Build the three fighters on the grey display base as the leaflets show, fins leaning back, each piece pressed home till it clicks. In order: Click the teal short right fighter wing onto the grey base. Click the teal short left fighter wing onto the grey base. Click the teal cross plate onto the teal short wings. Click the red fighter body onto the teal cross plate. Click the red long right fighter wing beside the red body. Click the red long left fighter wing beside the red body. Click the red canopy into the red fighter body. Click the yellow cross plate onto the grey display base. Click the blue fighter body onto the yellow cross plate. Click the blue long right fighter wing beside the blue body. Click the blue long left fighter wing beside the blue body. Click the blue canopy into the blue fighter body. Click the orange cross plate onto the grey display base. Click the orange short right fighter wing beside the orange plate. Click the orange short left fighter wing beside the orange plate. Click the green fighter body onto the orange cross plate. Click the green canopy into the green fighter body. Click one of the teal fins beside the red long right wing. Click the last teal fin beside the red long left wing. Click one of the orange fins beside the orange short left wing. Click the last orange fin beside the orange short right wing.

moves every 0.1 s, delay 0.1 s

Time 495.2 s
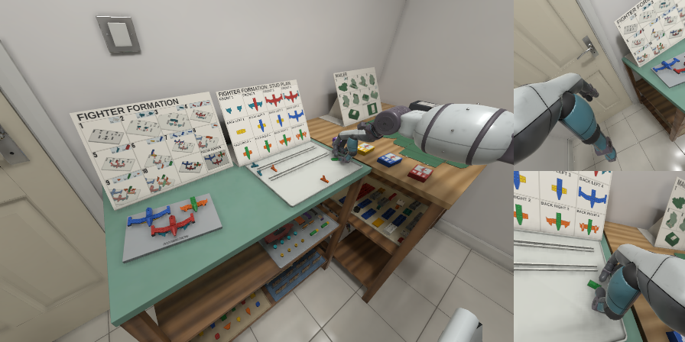C535 R589614428476597497487500599005t524540633i526577636m509554593e661549304 L380554258500600500556500417119t522514652i530370654m506370654e361540132 E466536

R496502499e500501500
R499503500500501500500
R500502500
R500501500
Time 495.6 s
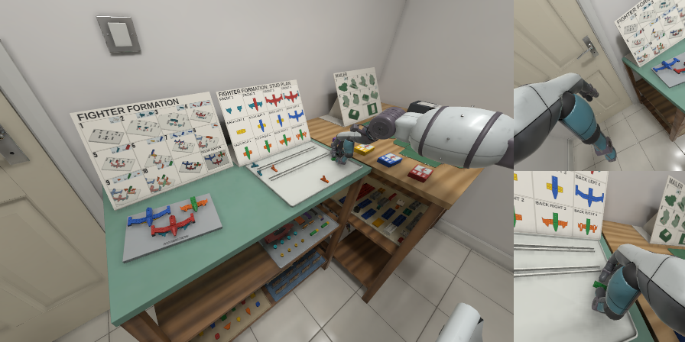C535 R587615427477597499495500600005t524540633i526577636m509554593e661549304 L380554258500600500556500417119t522514652i530370654m506370654e361540133 E466536

hold
Rt500503500i501496499
Rt500504501i501494500
hold
Rt500503500i500495500
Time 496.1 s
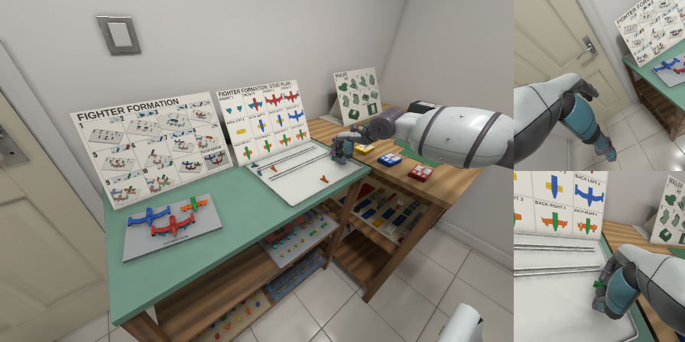C535 R587615427477597499495500600002t524542633i527574635m509554593e661549304 L380554258500600500556500417119t522514652i530370654m506370654e361540133 E466536

Rt500500499i500499499
Rt500502498i500497497m500500498
Rt501503498i501496497m500499496
hold
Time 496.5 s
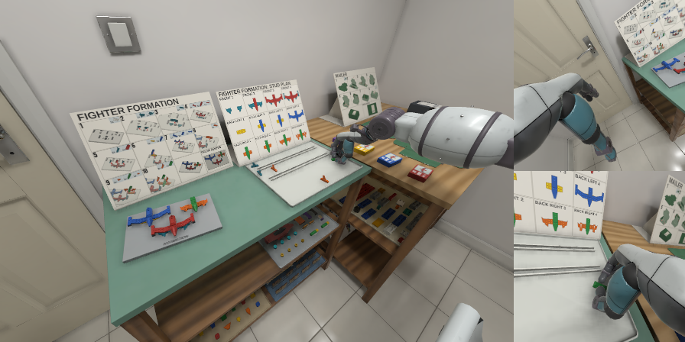C535 R587615427477597499495500600001t524542633i527573635m509554592e661549304 L380554258500600500556500417119t522514652i530370654m506370654e361540132 E466536

Rt501504499m500500496
Rm500500496
Rm500500496
hold
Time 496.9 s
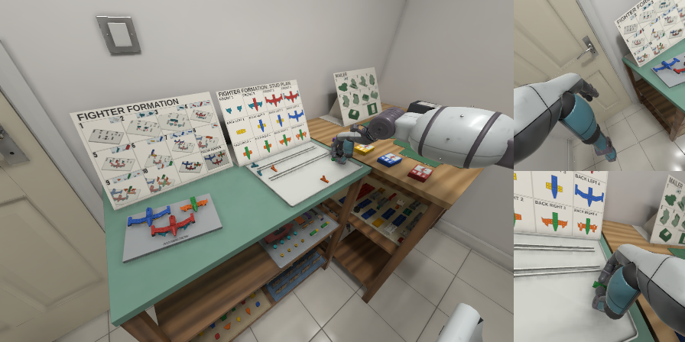C535 R587615427477597499495500600001t524542633i527573635m509554586e661549304 L380554258500600500556500417119t522514652i530370654m506370654e361540133 E466536

Rm500500496
hold
R500496500m500500496
R500490500
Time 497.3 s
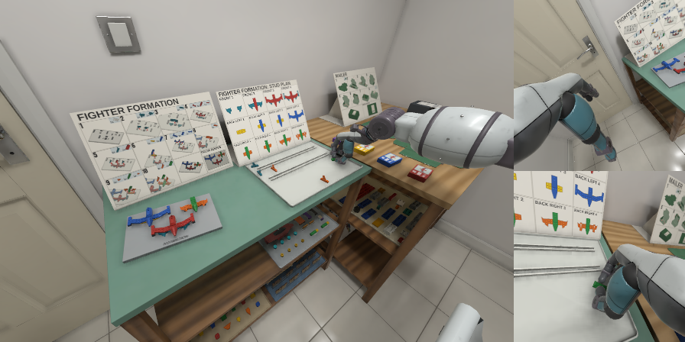C535 R587615427477597499495500600001t524542633i527573635m509553582e661549304 L380554258500600500556500417119t522514652i530370654m506370654e361540133 E466536

R498482499t500504498m500501498
R494477497500499500500
R486473494500496500500t500502499i500498500m500502500
R478474490500493500500m500501502
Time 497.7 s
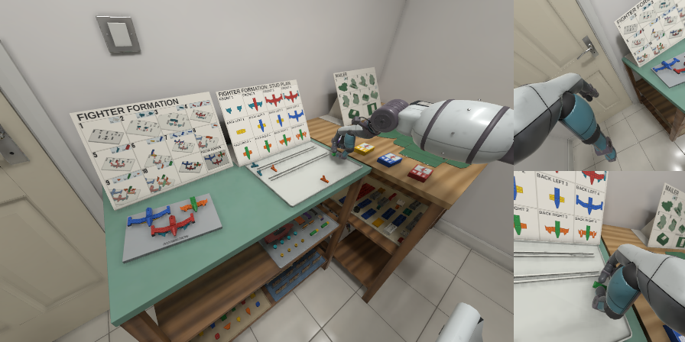C535 R586608426477597499494499600001t524542633i527572635m509554580e661549303 L380554258500600500556500417119t522514652i530370654m506370654e361540133 E466536

R468477485500489500500i500498499m500500504
R460482481499486500500
R455488479499484500500
R452492479499483500500
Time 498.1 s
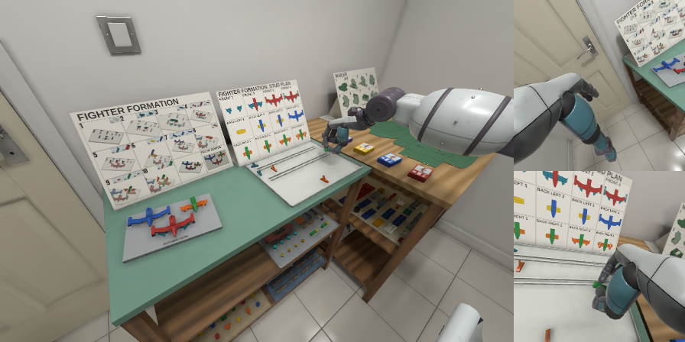C535 R572599420477597495477500597001t524542633i527572635m509554584e660548305 L380554258500600500556500417119t522514652i530370654m506370654e361540133 E466536

R452496478499481500500t500503499i500497499
R451498477499480500500
R452500478500479500500t501504498m500500499
R451501478500478500500i501496498m500501498
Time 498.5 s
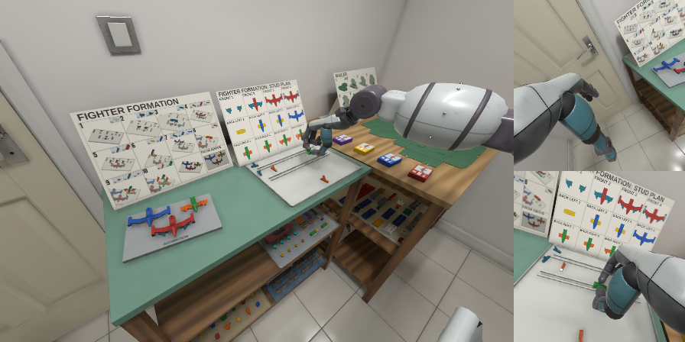C535 R552597410480597489452500588001t524542633i527572636m509554584e656545311 L380554258500600500556500417119t522514652i530370654m506370654e361540133 E466536

R451501478499477500500m500501497
R451500478499476500500m500501497
R451501477499476500500m500500497e477489527 Le500501500
R451500477499476501500e475487529
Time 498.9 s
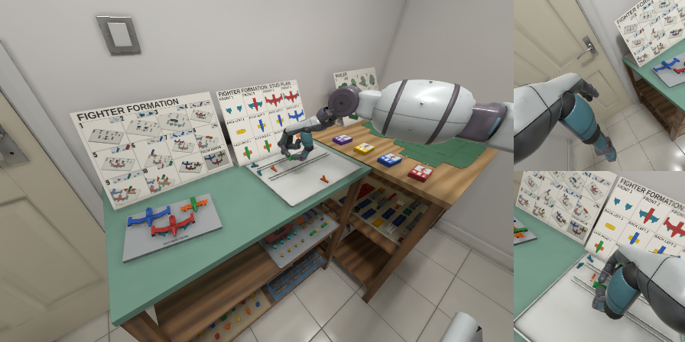C535 R532597401486598484426501567002t524542633i527572636m509556581e649543320 L380554258500600500556500417119t522514652i530370654m506370654e361540133 E466536

R451499478499476501500e471487530
R451501478499476500500e467489531
R451501478500476500500e464490532
R451501477500476500500e462490530
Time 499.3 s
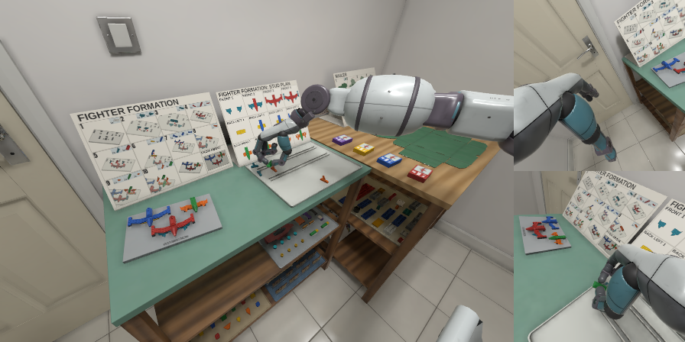C535 R511597391493598479407501538002t524542633i527572636m509555579e637538332 L380554258500600500556501417119t522514652i530370654m506370654e361541133 E466536

R451500477499477500500e459491530
R451499477499477500500t500503499i500497499m500500501e456492530 Le500498498
R452501477500478500500i500498499m500500502e455494527
R452501476500479500500i500497499m500500503e453495525
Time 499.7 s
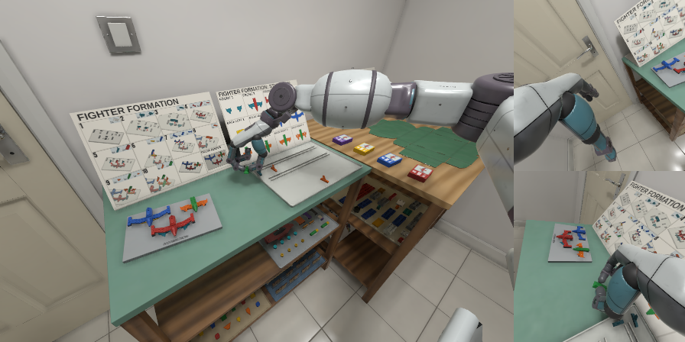C535 R491597381501598478400502505002t524542633i527572636m509555579e620534345 L380554258500600500556500417119t522514652i530370654m506370654e361541133 E466536

R452500477500480500500e452498523
R451499477500481500500m500500502e450496521
R452502477500483500500t501503498e448497519
R453503477500485500500t501504498m500499500e450500516
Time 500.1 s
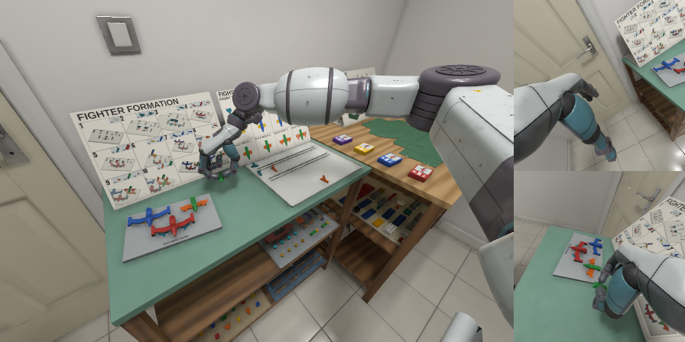C535 R472597372507598480403502476002t524542633i527572636m509555582e600532355 L380554258500600500556500417119t522514652i530370654m506370654e361541133 E466536

R458508479500488500500i501496498m500500498e454504513
R464512482500490500500e459505510
R474517488500493501500m500501497e470508507
R484520492500495501500e482508504 Le500499499
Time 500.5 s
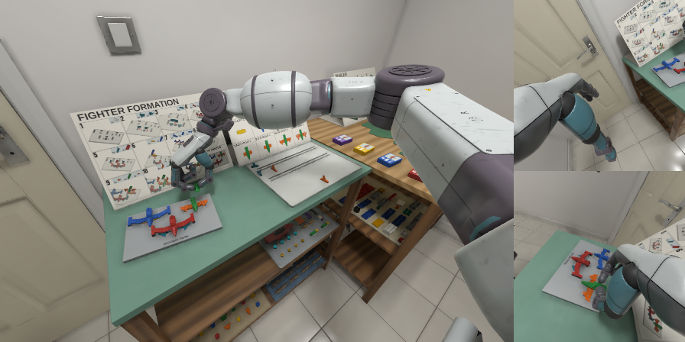C535 R455601363511598481409503460002t524542633i527572636m509555581e580532360 L380554258500600500556500417119t522514652i530370654m506370654e361541133 E466536

R493519496e492510502
R498514499t500503499i500497499e496507501
R500510500t500502499i500498499m500499502
R500502500500500500500m500499504
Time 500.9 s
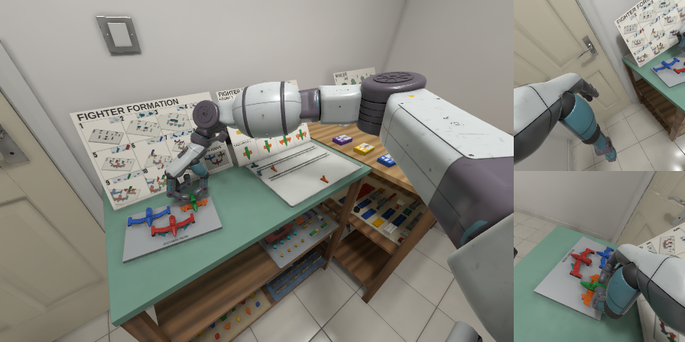C535 R452609362511598481410502457002t524542633i527572636m509556579e575536362 L380554258500600500556500417119t522514652i530370654m506370654e361540133 E466536

Rm500499504
R500500500m500500504
hold
hold
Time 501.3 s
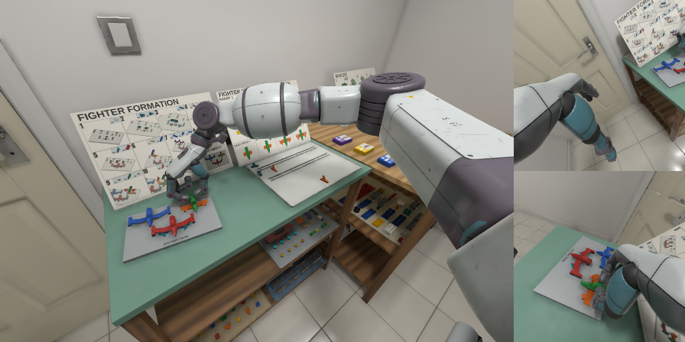C535 R452609362511598481410502457001t524542633i527572636m509555584e575536362 L380554258500600500556500417119t522514652i530370654m506370654e361540133 E466536

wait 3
R500502502499501500500
R500504503499503499500
R500505502
R500504501
